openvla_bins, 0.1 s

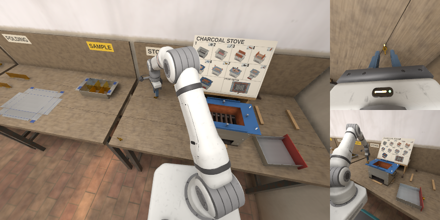R -65 -121 894, -1 63 78, -38 -72 58, 30. Base. Camera 674, 0 -62 -78

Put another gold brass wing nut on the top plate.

128 132 133 128 128 128 70 128 128 128
